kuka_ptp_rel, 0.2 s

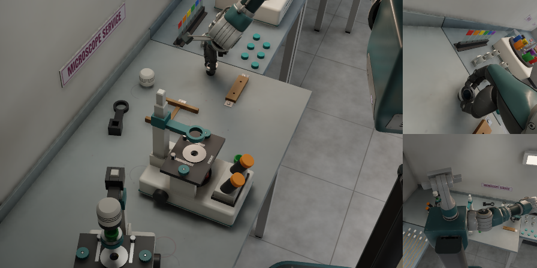R joints 71 65 -123 88 39 -60 136, 427 -485 38, 0 0 -100, 21 -98 0, 32, tips 15 23 124, 24 70 125, 6 71 125, -10 40 60, -21 39 54. Torso joints 827. Base. Camera 385 862 1186, 3 -68 -73, -99 -9 5

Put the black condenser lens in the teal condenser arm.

PTP_REL {A1 0.56, A2 0.63, A3 0.16, A4 0.76, A5 0.08, A6 -0.50, A7 -0.51}
GRIP(17.3)
SET_thumb({thumb_x 0.0, thumb_y 0.9, thumb_z 0.0})
SET_little({little_x -0.1, little_y 1.2, little_z -1.3})
